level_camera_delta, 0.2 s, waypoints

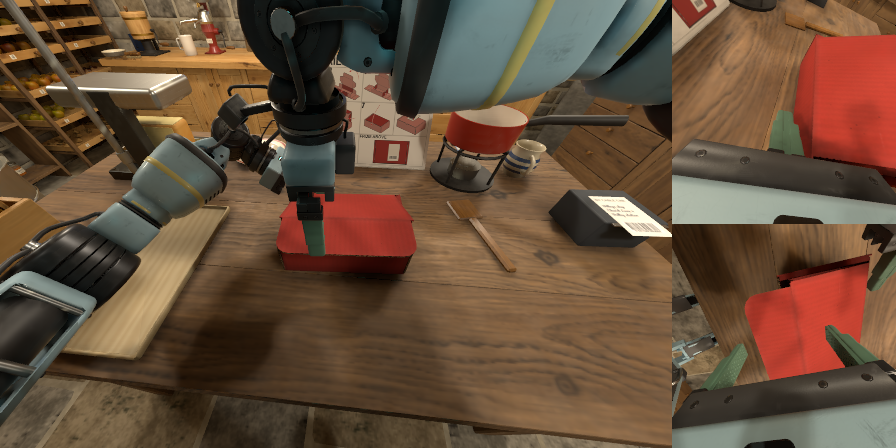R -24 220 232, 1 100 4, 1 -4 100, 110. L -48 332 426, 81 59 -7, -1 -10 -99, 0. Base. Head 0 46. Camera 389, 0 72 69, 100 0 0

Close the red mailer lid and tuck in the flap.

R504518497501503500501 L507500485500503500501 B500500500 E500500
